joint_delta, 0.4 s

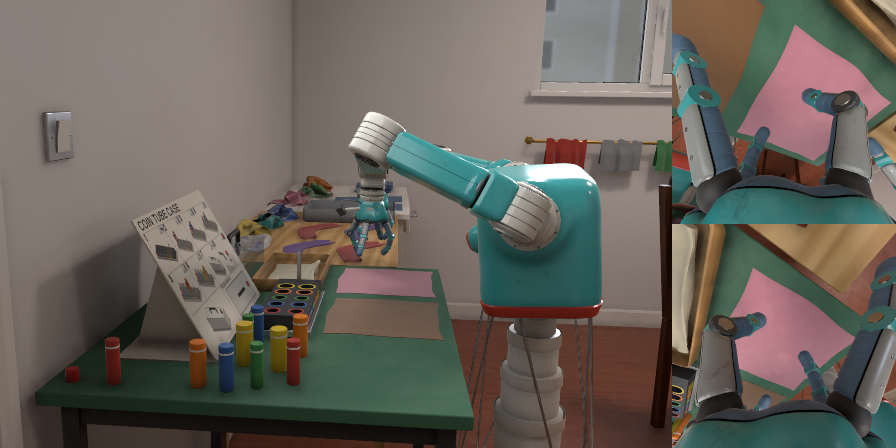R joints 88 61 -67 110 97 -93 -107, 448 -206 112, 2 0 -100, -100 8 -2, 55, tips 0 -34 123, 96 0 108, 0 35 123, -96 0 108. L joints 119 28 -95 93 -65 71 78, 412 -18 111, 1 -1 -100, 100 -8 1, 55, tips 0 34 123, 95 0 110, 0 -34 123, -97 0 108. Torso joints 313. Base. Camera 84 1556 481, 25 -95 -19, -97 -26 1

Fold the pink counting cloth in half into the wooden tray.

R469526474599476540563501t500500500i500500500m500500500r500500500 L489491482577473449575501t500500500i502500498m500500500r500500500 B500500500
